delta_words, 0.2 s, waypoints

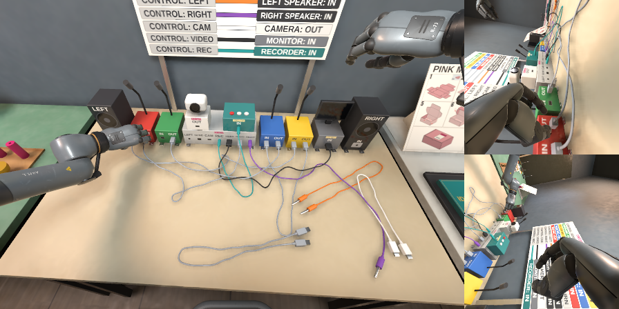R 268 206 426, 2 69 72, -93 -26 27, 11, tips 16 27 123, 25 65 125, 6 44 74, -13 41 67. L -323 539 525, 3 67 74, -94 26 -20, 11, tips 17 -27 123, 25 -65 124, 6 -43 74, -13 -40 66. Base. Head 0 50. Camera 599, 0 77 64, 100 0 0

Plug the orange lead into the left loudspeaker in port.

R right 0 close 1t500500500i500500500m500500500r500500499 L left 1 up 25 near 22 tipaway 0t500500500i500500500m500500500r500500500 B500500500
